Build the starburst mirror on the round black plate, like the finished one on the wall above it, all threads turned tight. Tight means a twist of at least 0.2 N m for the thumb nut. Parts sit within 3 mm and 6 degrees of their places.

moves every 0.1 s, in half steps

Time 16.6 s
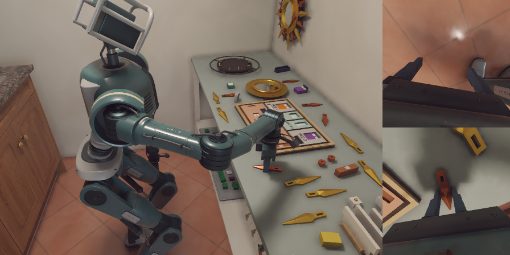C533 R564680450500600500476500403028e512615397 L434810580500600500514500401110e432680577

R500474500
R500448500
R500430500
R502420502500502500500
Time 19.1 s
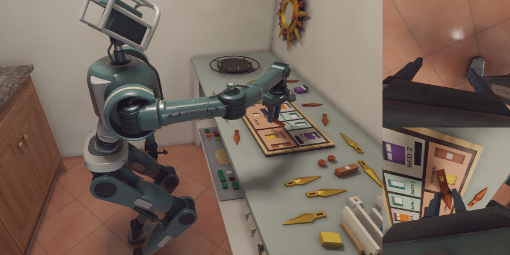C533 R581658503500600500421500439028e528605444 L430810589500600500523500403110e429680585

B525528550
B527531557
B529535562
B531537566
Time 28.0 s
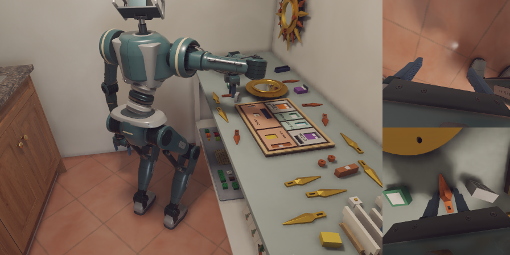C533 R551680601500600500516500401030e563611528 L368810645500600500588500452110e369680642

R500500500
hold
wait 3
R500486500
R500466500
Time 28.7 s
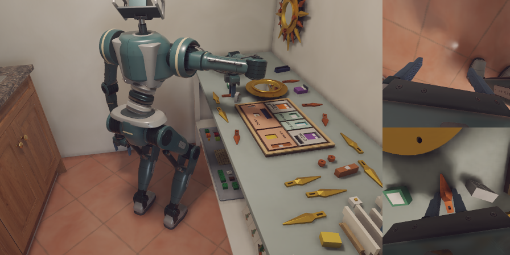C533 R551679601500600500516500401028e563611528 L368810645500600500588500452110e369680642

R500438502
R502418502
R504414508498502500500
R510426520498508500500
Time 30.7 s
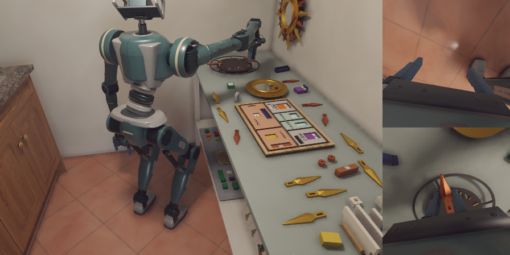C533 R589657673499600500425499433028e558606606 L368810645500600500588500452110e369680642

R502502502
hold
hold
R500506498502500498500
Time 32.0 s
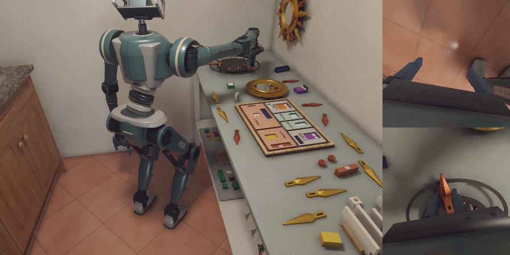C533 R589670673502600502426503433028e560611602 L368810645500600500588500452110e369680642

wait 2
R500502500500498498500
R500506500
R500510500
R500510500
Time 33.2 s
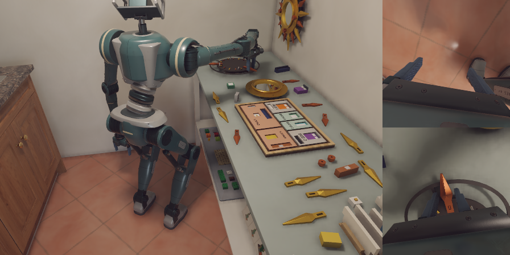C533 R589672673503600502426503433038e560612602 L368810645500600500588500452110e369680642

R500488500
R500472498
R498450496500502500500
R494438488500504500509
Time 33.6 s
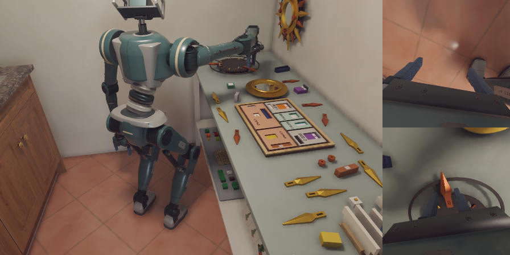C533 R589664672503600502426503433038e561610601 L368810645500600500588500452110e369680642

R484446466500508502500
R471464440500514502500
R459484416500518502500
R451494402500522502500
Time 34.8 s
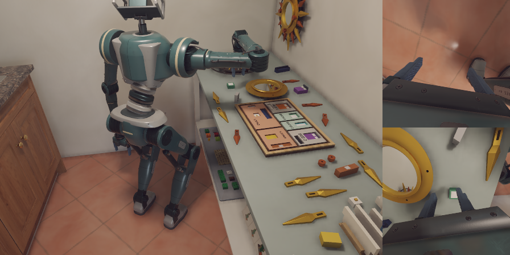C533 R559658615501600501404501473047e569608543 L368810645500600500588500452110e369680642

R449502398498524502500
R453500406498522502500
R463500428500516502500
R476500454500510502500
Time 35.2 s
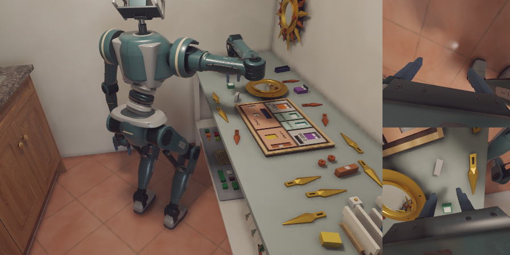C533 R551658598501600501401501486047e561610525 L368810645500600500588500452110e369680642

R490500480
R498500494
hold
hold
B498502500
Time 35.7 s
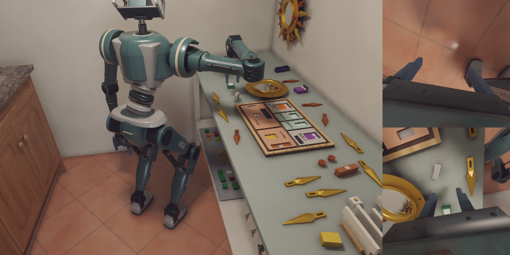C533 R550658596500600500401500487047e560610522 L368810645500600500588500452110e369680642

B494508501
B488517501
B483525502
B480529503
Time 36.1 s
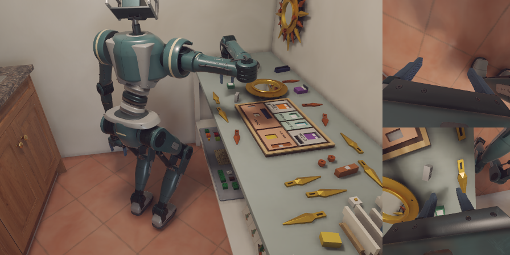C533 R541658596500600500401500487047e553610522 L359810644500600500588500453110e362680641

B481528503
B484523502
B489516501
hold
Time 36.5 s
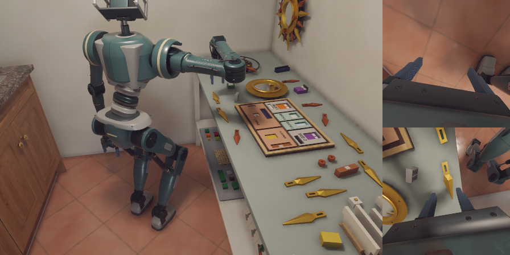C533 R529658595500600500401500486047e541610521 L347810642500600500588500453110e349680639

hold
hold
hold
R498500500
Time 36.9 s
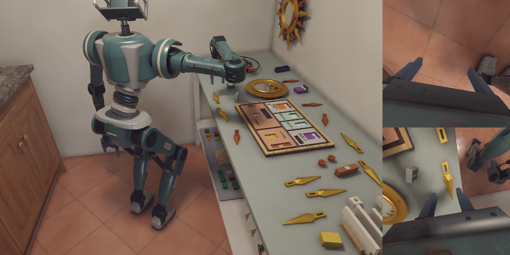C533 R530658595500600500401500486047e541610521 L348810642500600500588500453110e349680639

hold
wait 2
R496510494
R492526488
R492548486
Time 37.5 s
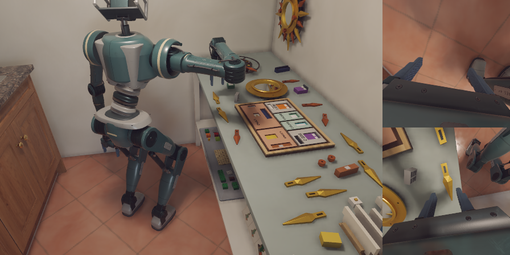C533 R529660594500600500401500486047e540610520 L348810642500600500588500453110e349680639

R492568490498500502500
R496578494
R498576498
R500556500
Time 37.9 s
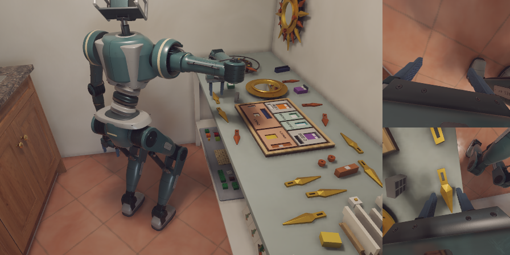C533 R528675592499600499401499486047e540610520 L348810642500600500588500453110e349680639

R500536500
R500516500
hold
hold
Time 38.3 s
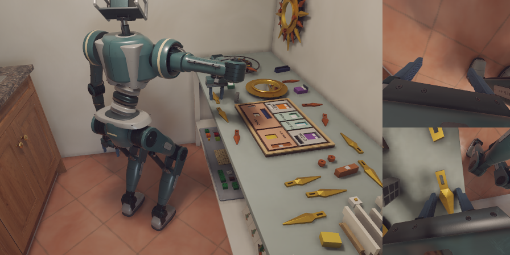C533 R528680592499600499401499486047e540610520 L348810642500600500588500453110e349680639

R500500500500500500475
hold
hold
hold
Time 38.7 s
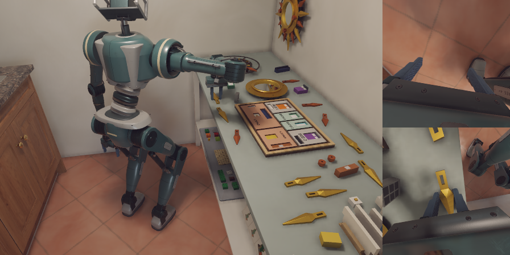C533 R528680592499600499401499486033e540610520 L348810642500600500588500453110e349680639

hold
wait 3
R500486500
R500466500
R500438500
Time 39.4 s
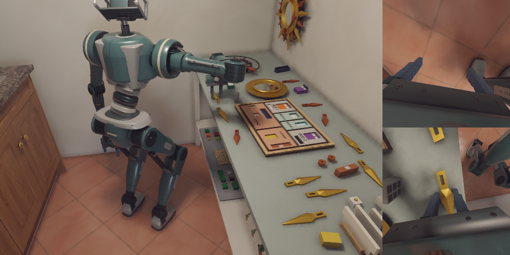C533 R528677592499600500401499486033e540610520 L348810642500600500588500453110e349680639

R502416502
R502414510500496500500
R500426522500488500500
R503452554500472500500
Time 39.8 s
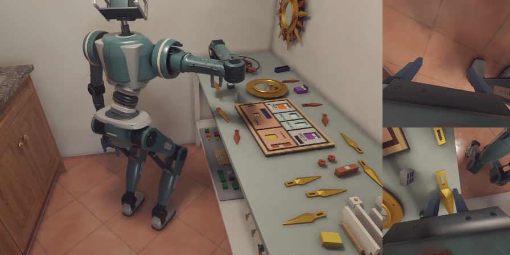C533 R528660595499600500402499483033e541609521 L348810642500600500588500453110e349680639

R505476586500454500500
R505494610500442500500
R505500620502436500500e535494628
R505500626502434498500e523488628
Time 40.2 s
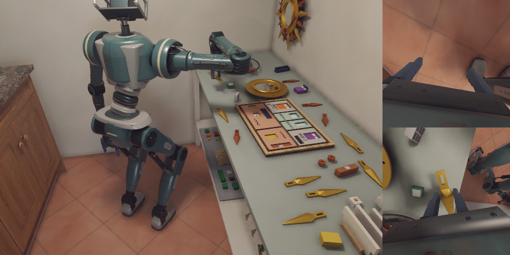C533 R529658615499600499415498447033e550609544 L348810642500600500588500453110e349680639

R507500626502432498500e513488626
R505500626502432498500
R505500626504434500500
R507500626504434500500
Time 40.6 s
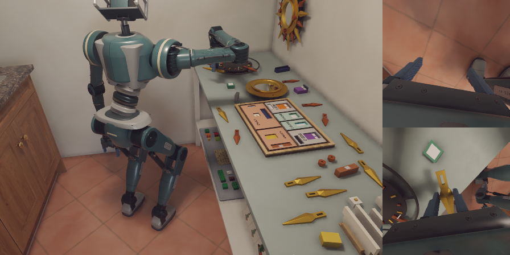C533 R531657642499600499450499413033e551608570 L348810642500600500588500453110e349680639

R507500626502432498500
R507500628502432498500
R507502626502432498500
R509502622502436498500
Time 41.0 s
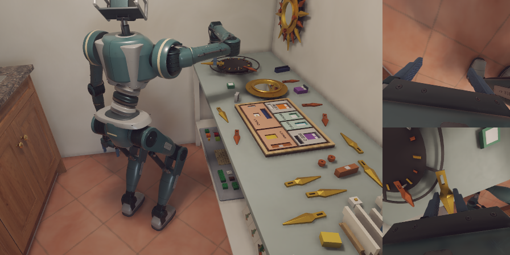C533 R532657668499600499497499400033e544608595 L348810642500600500588500453110e349680639

R507500614504440498500
R507500588504454498500
R507500556502470498500
R506500526502484498500
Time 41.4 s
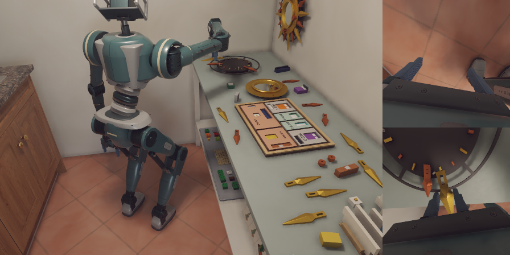C533 R533658686500600500530500405033e533607612 L348810642500600500588500453110e349680639

hold
R502500500500500500500
R502500500
hold
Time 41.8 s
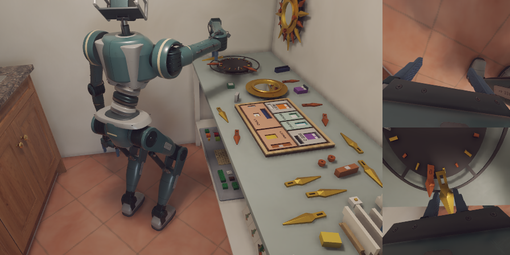C533 R533658688500600500533500405033e532607613 L348810642500600500588500453110e349680639

hold
R504508498
R508520498502500502500
R510540498
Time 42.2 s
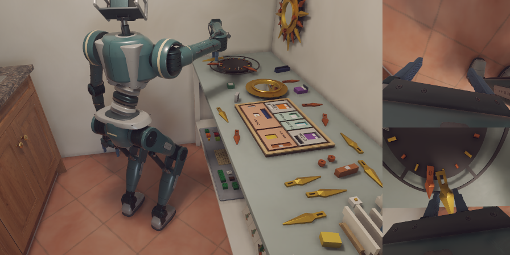C533 R534660687499600500533500405033e532608612 L348810642500600500588500453110e349680639

R508552498502498500500
R504548498
R502532500
R500516500
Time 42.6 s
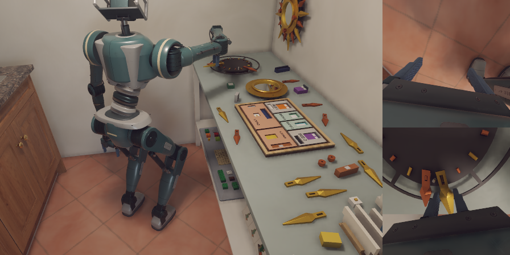C533 R535669687499600501534501406033e533613612 L348810642500600500588500453110e349680639

hold
hold
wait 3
R500500502
R500502502
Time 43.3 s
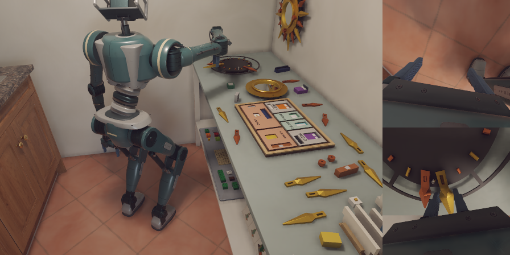C533 R535669687499600501533501406033e533613612 L348810642500600500588500453110e349680639

R500506500
R500510500
R500510500
R500508500
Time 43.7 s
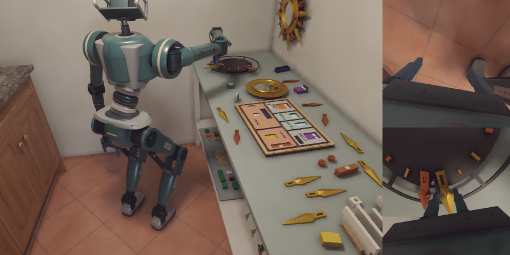C533 R535671687499600501533501406033e532614612 L348810642500600500588500453110e349680639

R500506500500500500510
hold
hold
hold
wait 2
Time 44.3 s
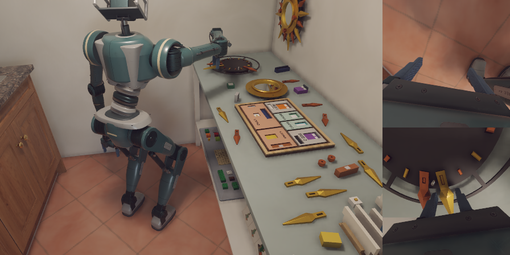C533 R535672687499600501533501406043e532614612 L348810642500600500588500453110e349680639

R500486500
R500468500
R506446496
R514434488500502500500
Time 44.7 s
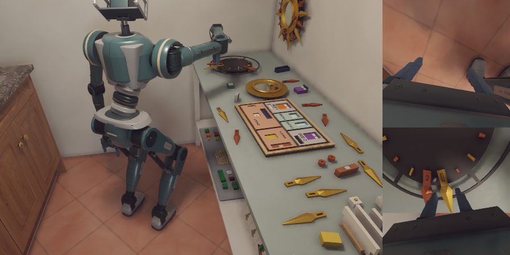C533 R536664687499600501533501406043e533611611 L348810642500600500588500453110e349680639

R538444472500504496500
R562466453502506492500
R585486435502506490500
R597496427502506490500
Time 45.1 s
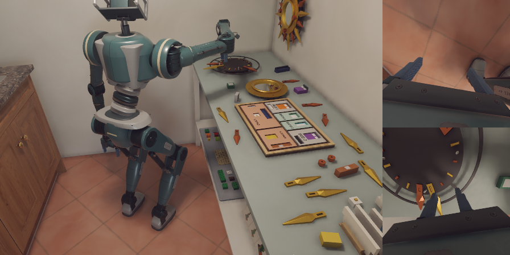C533 R550657676505600502530501404043e540607602 L348810642500600500588500453110e349680639

R601500425500506488500e539490428
R601500423500508488500
R599500423502508488500
R601500423502508488500
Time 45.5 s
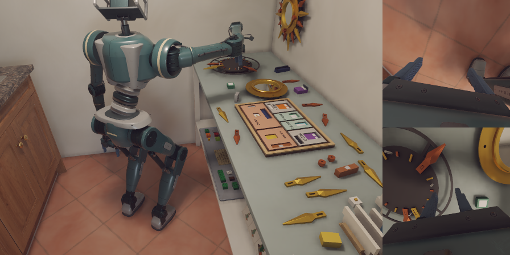C533 R571658660514599503524499403043e547606587 L348810642500600500588500453110e350680639

R601500425502506488500
R601500425502508488500
R599500423502508488500
R601500423502508486500
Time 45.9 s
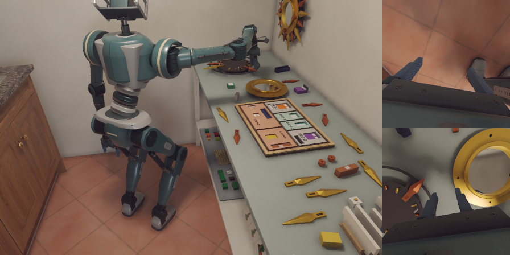C533 R592657643522597503519499402043e551607574 L348810642500600500588500453110e350680639

R601498423502506486500
R599498423502506488500
R601498423504508488500
R601500425504508488500
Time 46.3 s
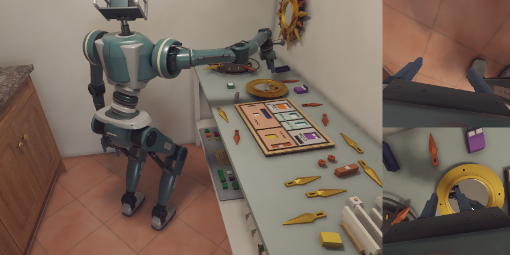C533 R613657627531595504514500401043e552608565 L348810642500600500588500453110e350680639

R597498427504506488500
R589498433502506488500
R568498447502506490500
R544500468502504494500
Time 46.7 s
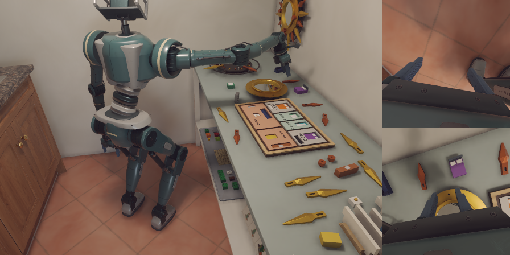C533 R629657614537593504510500400043e552608563 L348810642500600500588500453110e350680639

R522500486
R506500496500500498500
hold
hold
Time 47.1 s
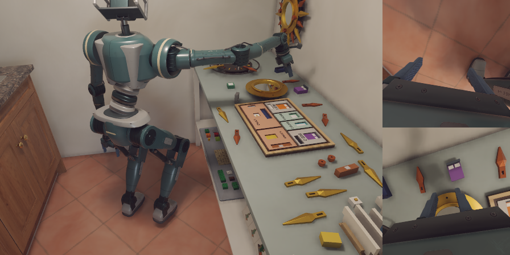C533 R630657613539592504510501400043e552609563 L348810642500600500588500453110e350680639

B501500500
B509499500
B524498501
R502502504 B540498501
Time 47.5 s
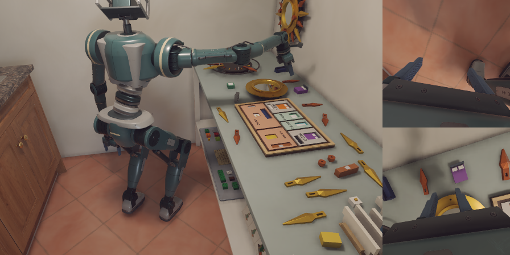C533 R634657618539592505510501400043e554609566 L351810647500600500588500453110e352680642

B551497502
B555497502
B551497502
B540498501
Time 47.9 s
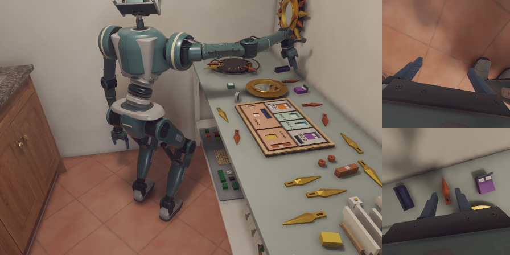C533 R645657639538592504510500401043e565608586 L362810666500600500589500454110e363680660

B525498501
hold
hold
hold
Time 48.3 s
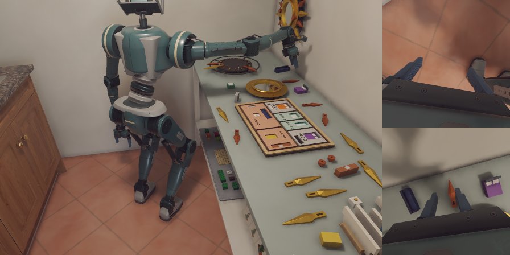C533 R647657642539592504510500401043e569609592 L364810669500600500589500454110e366680666

hold
hold
hold
R498510494
R498526488
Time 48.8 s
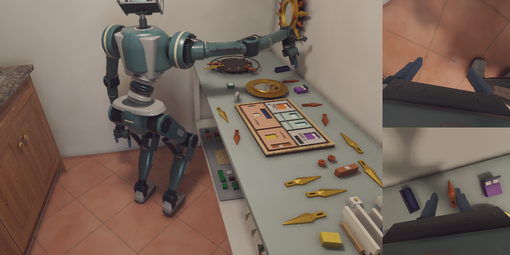C533 R647658642539592505511500401043e569609591 L364810669500600500589500454110e366680665

R498550486498502500500
R498568492
R500580496
R500578498
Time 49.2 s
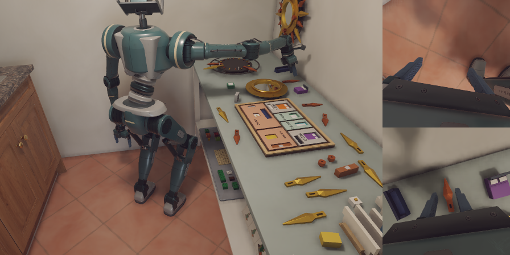C533 R647670640539592503510499400043e569613589 L364810669500600500589500454110e366680665

R500558500
R498536500
R500516500
R500506500
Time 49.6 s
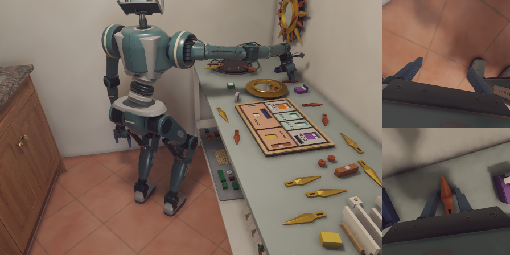C533 R647679639539592503510499400043e568616591 L364810669500600500589500454110e366680665

hold
R500498500500500500476
hold
hold
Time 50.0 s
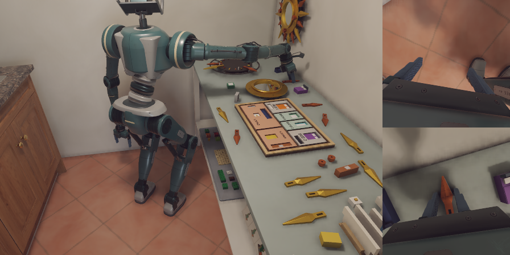C533 R647679640539592503510499400032e568616591 L364810669500600500589500454110e366680665

R500500500
hold
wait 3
R500488500
R500472500
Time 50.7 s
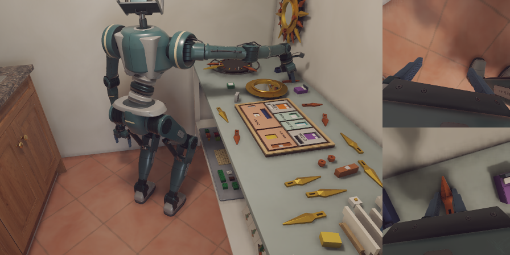C533 R647679640539592503510499400028e568616591 L364810669500600500589500454110e366680665

R500444500
R500424500
R498416504
R492422510
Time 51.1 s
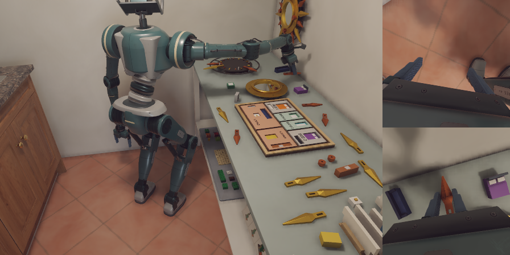C533 R646665640539592504510500400028e569611589 L364810669500600500589500454110e366680665

R476446528500502500500
R458470548500504500500
R443488573500506500500
R433496585500508502500
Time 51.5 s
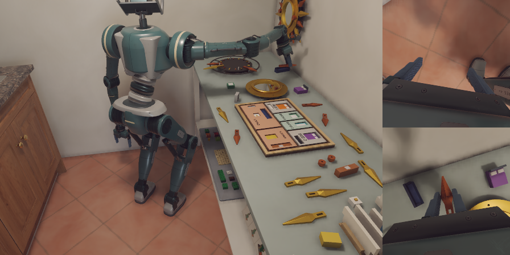C533 R639657649539592503507500400028e569609591 L364810669500600500589500454110e366680665

R427500591500508502500
R425500591500506500500
R425500591502506500500
R427500589502506500500e489492562
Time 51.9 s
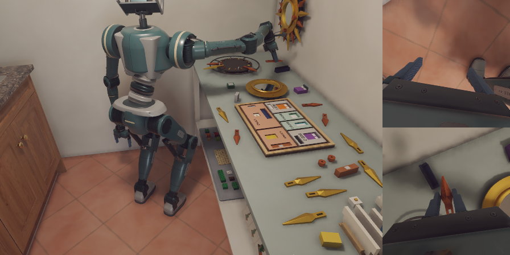C533 R624657668539592501502500400028e567609602 L364810669500600500589500454110e366680665

R427502589500508502500
R429500589500508500500
R431500587500506500500
R437500579500506500500
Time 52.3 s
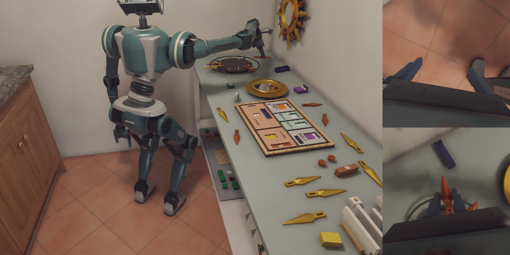C533 R609657687539592499496500400028e563607617 L364810669500600500589500454110e365680666

R453500558
R470500536
R486500516502502500500
hold
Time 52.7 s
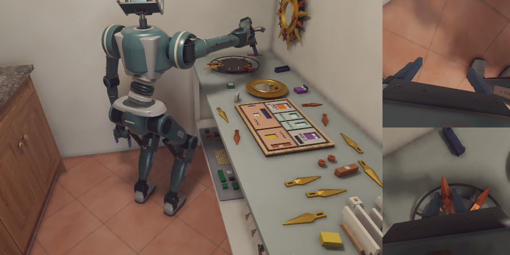C533 R602657696539592498494500400028e559607625 L364810669500600500589500454110e365680666

hold
hold
R500508500
R500520500498498500500
R502540498
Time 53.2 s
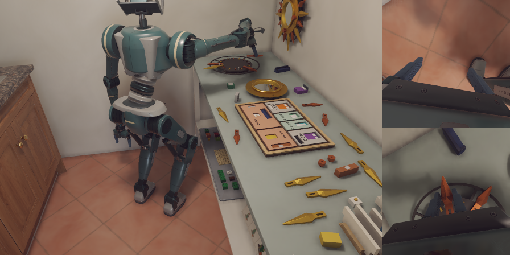C533 R602659696539592498494500400028e559608625 L364810669500600500589500454110e366680666

R502552498
R502548498
R500532498
R498516500
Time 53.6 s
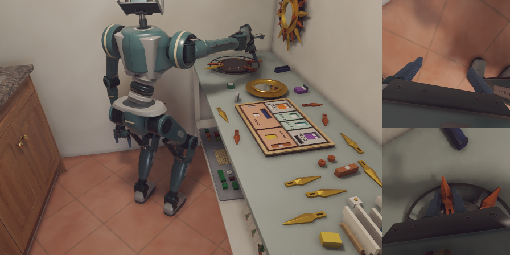C533 R602668696539592498495500400028e559612625 L364810669500600500589500454110e366680666

hold
hold
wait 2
R500500500500502500500
hold
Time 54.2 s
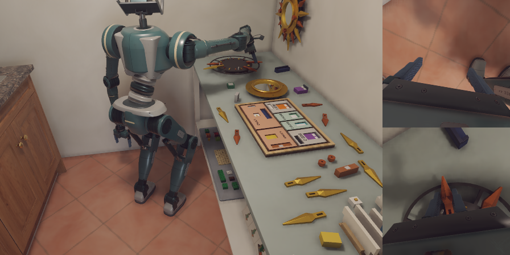C533 R602669696539592498494500400028e559613625 L364810669500600500589500454110e366680666

R500506500
R500510500500500498500
R500512500
R500508500500500500510
